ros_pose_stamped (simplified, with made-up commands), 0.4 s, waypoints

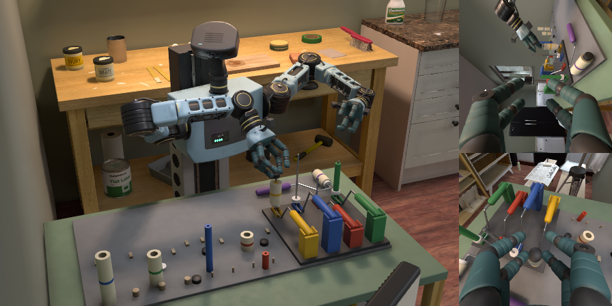R 492 -68 170, 74 9 -67, 12 -99 0, 29, tips 18 -22 131, 19 23 131, -19 18 134, -19 -18 133. L 363 310 177, 49 -87 -1, -2 0 -100, 34, tips 18 26 131, 19 -25 130, -19 -25 131, -19 25 131. Base. Camera 1610 -910 950, -76 46 -46, 53 85 -1
right_pose: {position: {x: 0.4919, y: -0.0680, z: 0.1698}, orientation: {x: -0.911, y: -0.055, z: -0.408, w: 0.025}}
right_gripper: {position: 0.0290}
right_thumb: {thumb_x: 0.0185, thumb_y: -0.0225, thumb_z: 0.1312}
right_index: {index_x: 0.0186, index_y: 0.0227, index_z: 0.1313}
right_middle: {middle_x: -0.0186, middle_y: 0.0176, middle_z: 0.1336}
right_ring: {ring_x: -0.0186, ring_y: -0.0183, ring_z: 0.1335}
left_pose: {position: {x: 0.3634, y: 0.3099, z: 0.1769}, orientation: {x: -0.187, y: 0.685, z: -0.682, w: 0.175}}
left_gripper: {position: 0.0345}
left_thumb: {thumb_x: 0.0184, thumb_y: 0.0258, thumb_z: 0.1306}
left_index: {index_x: 0.0186, index_y: -0.0249, index_z: 0.1304}
left_middle: {middle_x: -0.0186, middle_y: -0.0253, middle_z: 0.1307}
left_ring: {ring_x: -0.0186, ring_y: 0.0254, ring_z: 0.1306}
base: {forward: 0.0000, left: 0.0000, turn_left: 0.000}

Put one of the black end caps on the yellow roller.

right_pose: {position: {x: 0.4916, y: -0.0684, z: 0.1675}, orientation: {x: -0.911, y: -0.056, z: -0.408, w: 0.027}}
right_gripper: {position: 0.0286}
right_thumb: {thumb_x: 0.0184, thumb_y: -0.0224, thumb_z: 0.1312}
right_index: {index_x: 0.0186, index_y: 0.0221, index_z: 0.1313}
right_middle: {middle_x: -0.0186, middle_y: 0.0071, middle_z: 0.1306}
right_ring: {ring_x: -0.0186, ring_y: -0.0082, ring_z: 0.1307}
left_pose: {position: {x: 0.3632, y: 0.3100, z: 0.1769}, orientation: {x: -0.186, y: 0.685, z: -0.682, w: 0.175}}
left_gripper: {position: 0.0352}
left_thumb: {thumb_x: 0.0184, thumb_y: 0.0259, thumb_z: 0.1306}
left_index: {index_x: 0.0186, index_y: -0.0250, index_z: 0.1304}
left_middle: {middle_x: -0.0186, middle_y: -0.0254, middle_z: 0.1307}
left_ring: {ring_x: -0.0186, ring_y: 0.0255, ring_z: 0.1305}
